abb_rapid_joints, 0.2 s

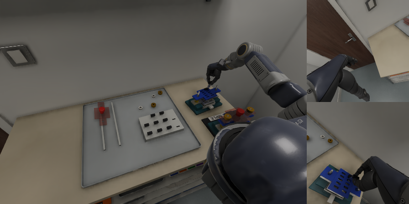R joints 89 84 -78 57 95 -63 -27, 441 -657 157, 0 1 -100, 99 -15 0, 1, tips 15 35 124, 17 56 125, 7 45 63, -10 43 56, -22 42 51. L joints 94 88 -44 98 92 -99 4, 368 450 347, 0 0 -100, -100 0 0, 96, tips 15 12 123, 21 -106 124, 4 -106 125, -13 -107 122, -28 -104 102. Torso joints 602. Base. Head -34 44. Camera 100 -47 607, 59 -41 -70, -57 -83 0
T_ROB_R: MoveAbsJ [89.1,84.2,-78.3,57.2,95.2,-63.3,-27.4], vmax, fine, tool0;
T_ROB_R: g_MoveTo 0.7;
T_ROB_R: Set_thumb [15.4,34.8,124.0];
T_ROB_R: Set_index [16.7,55.8,125.3];
T_ROB_R: Set_middle [6.6,45.2,62.7];
T_ROB_R: Set_ring [-9.9,43.0,55.9];
T_ROB_R: Set_little [-21.8,41.7,51.0];
T_ROB_L: MoveAbsJ [93.8,88.5,-43.6,97.9,92.4,-99.3,4.3], vmax, fine, tool0;
T_ROB_L: g_MoveTo 96.0;
T_ROB_L: Set_thumb [15.1,12.0,123.1];
T_ROB_L: Set_index [21.1,-105.7,124.2];
T_ROB_L: Set_middle [4.0,-106.2,125.3];
T_ROB_L: Set_ring [-12.5,-106.9,121.5];
T_ROB_L: Set_little [-28.1,-104.4,102.2];
Set_torso [601.7];
Set_base [0.0,0.0,0.0];
Set_head [-34.4,44.0];

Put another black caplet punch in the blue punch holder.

T_ROB_R: MoveAbsJ [88.8,82.0,-78.6,56.2,94.0,-61.7,-28.8], vmax, fine, tool0;
T_ROB_R: g_MoveTo 0.0;
T_ROB_R: Set_thumb [16.9,45.7,120.0];
T_ROB_R: Set_index [18.2,44.9,121.3];
T_ROB_R: Set_ring [-10.0,43.3,55.7];
T_ROB_R: Set_little [-21.4,41.7,51.0];
T_ROB_L: MoveAbsJ [93.8,88.4,-43.6,98.0,92.4,-99.3,4.2], vmax, fine, tool0;
Set_base [-0.1,-0.1,0.0];
